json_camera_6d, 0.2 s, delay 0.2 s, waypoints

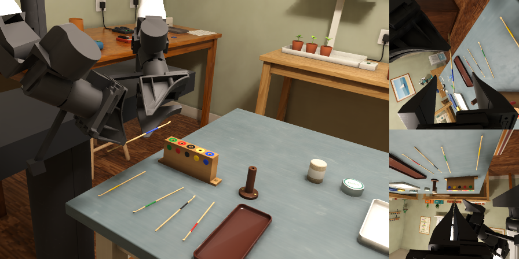R -138 20 671, 62 31 72, -60 -41 69, 2. L -95 -14 720, 25 83 -50, -18 55 82, 75. Camera 453, 9 -91 -41
{"right": {"position": [-0.138, 0.020, 0.671], "rotation": [-0.505, 0.860, 0.069, -0.598, -0.407, 0.690], "gripper": 0.002}, "left": {"position": [-0.095, -0.014, 0.720], "rotation": [-0.951, 0.119, -0.287, -0.178, 0.549, 0.817], "gripper": 0.075}}

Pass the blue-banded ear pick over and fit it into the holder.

{"right": {"position": [-0.139, 0.021, 0.670], "rotation": [-0.491, 0.869, 0.063, -0.604, -0.391, 0.694], "gripper": 0.000}, "left": {"position": [-0.096, -0.006, 0.713], "rotation": [-0.952, 0.118, -0.283, -0.175, 0.549, 0.818], "gripper": 0.038}}
